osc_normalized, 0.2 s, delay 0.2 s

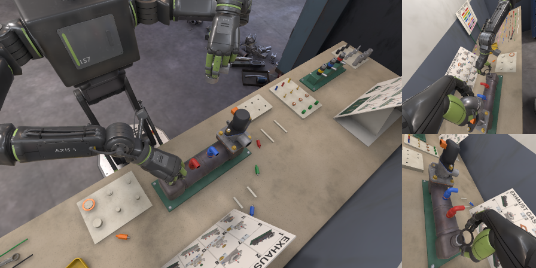R 530 2 172, 0 0 -100, 70 71 0, 38, tips 15 20 125, 24 73 125, 6 74 126, -10 41 63, -21 40 57. L 421 226 403, 0 0 -100, -71 70 0, 24, tips 15 -26 125, 24 -65 125, 6 -66 125, -10 -43 55, -22 -42 50. Base. Camera 772 -100 821, -40 35 -85, 58 81 6

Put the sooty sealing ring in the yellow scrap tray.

[0.010, -0.024, 0.003, 0.000, 0.000, 0.000, 0.51, 0.000, 0.000, 0.000, 0.000, 0.000, 0.000, 0.000, 0.000, 0.000, 0.000, 0.000, 0.000, 0.000, 0.000, 0.000, 0.000, 0.000, 0.000, 0.000, 0.000, 0.000, 0.82, 0.000, 0.000, 0.000, 0.000, 0.000, 0.000, 0.000, 0.000, 0.000, 0.000, 0.000, 0.000, 0.000, 0.000, 0.000, 0.000, 0.000, 0.000]
